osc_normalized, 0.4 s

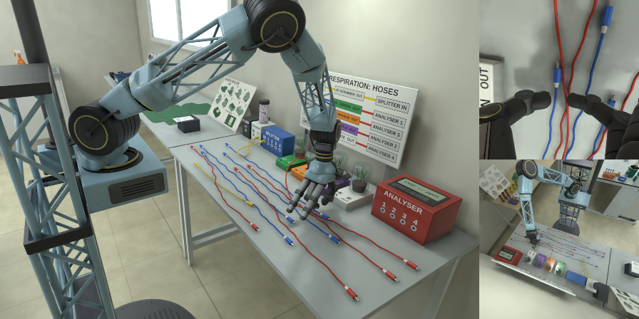R 688 -204 42, -4 -11 -99, -99 -11 5, 22, tips 0 -24 158, 30 125 157, 0 21 161, -30 125 157. Base. Camera -23 -839 659, 46 78 -43, 86 -51 0

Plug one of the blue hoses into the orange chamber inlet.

[0.015, -0.051, -0.037, 0.000, 0.000, 0.000, 0.71, 0.000, 0.000, 0.000, 0.000, 0.000, 0.000, 0.000, 0.000, 0.000, 0.000, 0.000, 0.000, 0.000, 0.000, 0.000]
